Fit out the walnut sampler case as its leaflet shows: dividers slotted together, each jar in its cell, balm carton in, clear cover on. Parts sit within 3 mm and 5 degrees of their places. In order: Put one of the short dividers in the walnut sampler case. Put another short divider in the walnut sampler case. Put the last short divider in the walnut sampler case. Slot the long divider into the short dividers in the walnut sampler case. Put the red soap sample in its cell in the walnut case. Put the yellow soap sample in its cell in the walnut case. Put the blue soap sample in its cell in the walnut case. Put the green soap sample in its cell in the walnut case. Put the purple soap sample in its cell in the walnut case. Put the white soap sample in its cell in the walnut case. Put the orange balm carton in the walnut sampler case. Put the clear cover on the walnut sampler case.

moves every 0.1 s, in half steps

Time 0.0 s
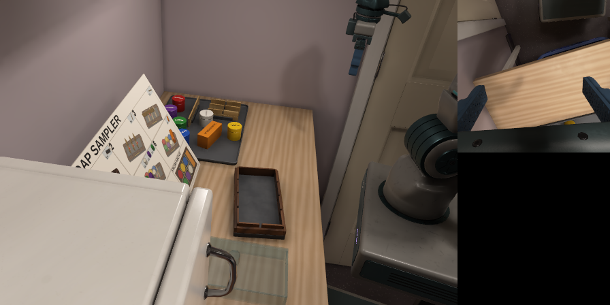C535 R598599500500600499467500406110e643515429

hold
R498498500
R495494505502500500500
R486488511505500497500
R475482518509500496500e466494494
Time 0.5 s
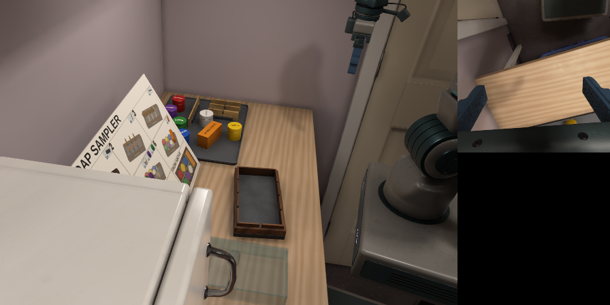C535 R597598501501600501467501406110e641515429

R464476523511498495500e451494491
R453472529515498492500e439494494
R440470534517496492500e428496498
R426474536516496490500
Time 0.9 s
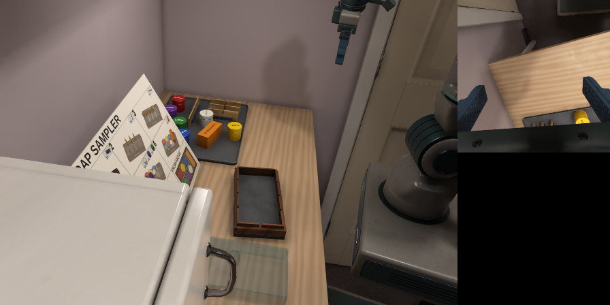C535 R588592507506599511469513406110e629514427

R414482536514494491500
R402492539514492491500e403510516
R394506539512490491500e403518526
R388524538508490492500e401526535
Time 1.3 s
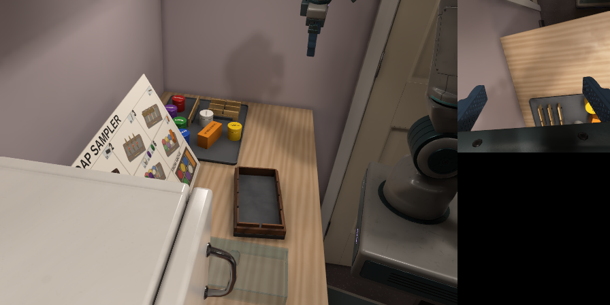C535 R567590515512597521475524406110e608516431

R381542536505488495500e399534544
R381560534501488496500e405542553
R386576532498488499500e414550561
R392588529492490502500e423556567
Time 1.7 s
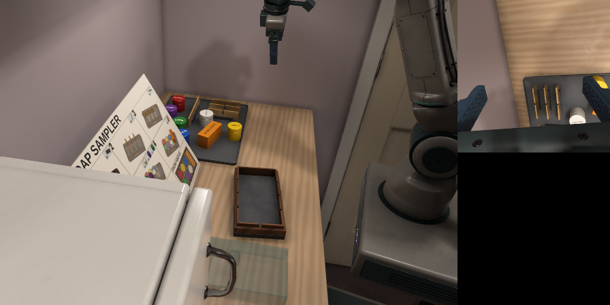C535 R545600521515596523483526405110e587525442

R399596523489492505500e432560571
R410598519487492507500e444562570
R421598514485494508500e456562568
R433592511486496509500e466560565
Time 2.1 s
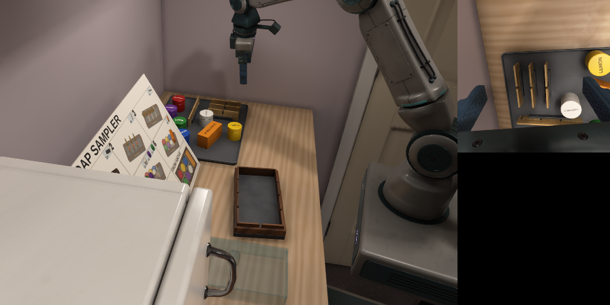C535 R523623526510598514489515402110e574539457

R443584509486498511500e477556561
R452572507486500511500e484552553
R462560505488500509500e488544546
R472548502490500509500e494534536
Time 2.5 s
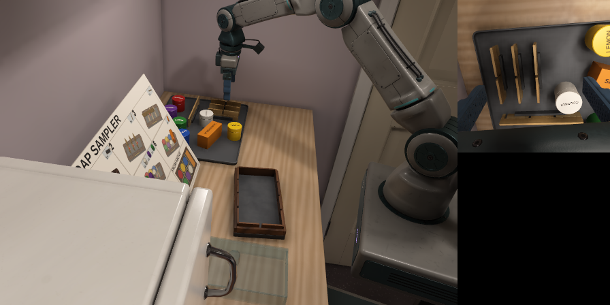C535 R512639528504600504488504401110e570550469

R480534503494502508500e498526525
R488518503495502505500e500516516
R494508499
hold
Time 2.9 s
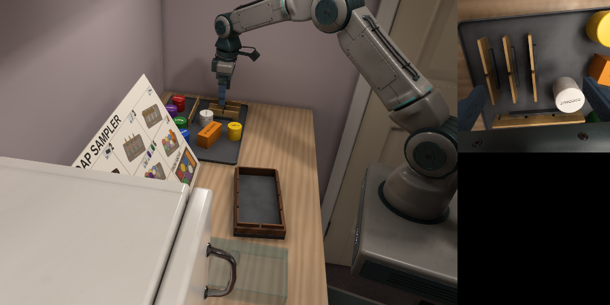C535 R509644529500600500487500401110e569554473

hold
hold
R500504502500500500460
R500510502500500500460
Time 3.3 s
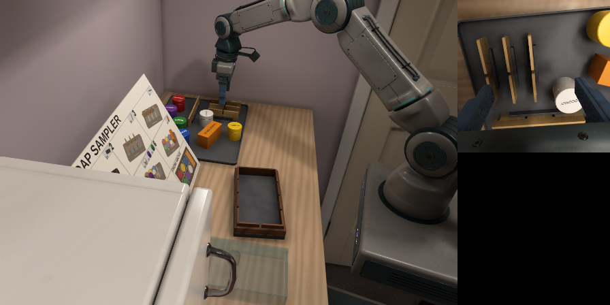C535 R509645529500600500487500401077e569554473

R500518502500500500460
R500522500500500500460
R500526500500500500460
R500530502500500500488
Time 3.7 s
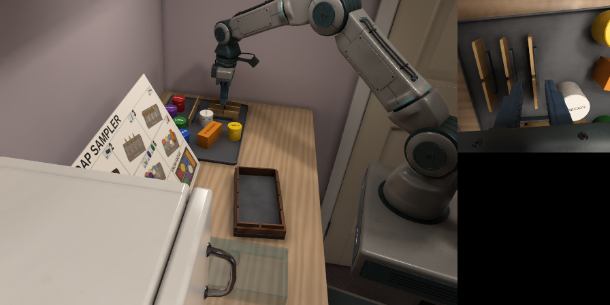C535 R509650529500600500487500401022e568556474

R500536502
R500540500
R500542500
R500538500
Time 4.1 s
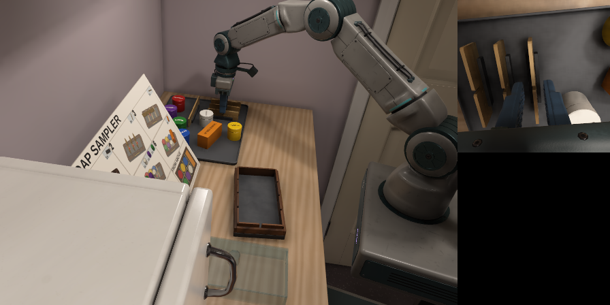C535 R509658529500600500487500401022e567560475

R500528500
R500516500
hold
hold
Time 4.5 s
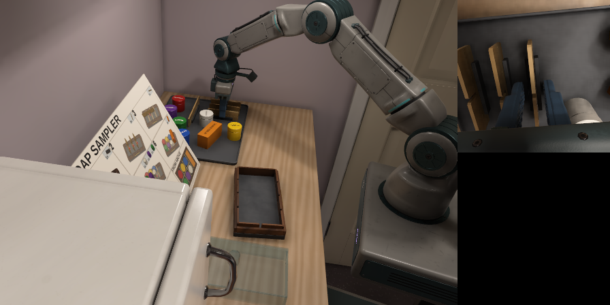C535 R509662529500600500487500401022e566562476

R500500500500500500478
hold
hold
hold
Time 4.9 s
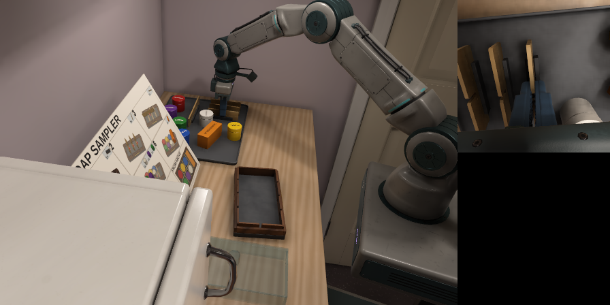C535 R509662529500600500487500401003e566562476

hold
hold
R500476500
R501450498
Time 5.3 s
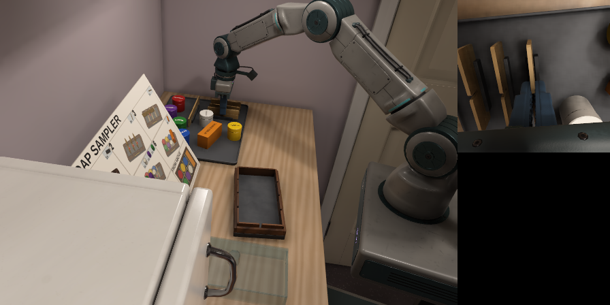C535 R509658529500600500487500401003e566561476

R503422485
R507412468500498500500
R512422438
R520442411500498498500
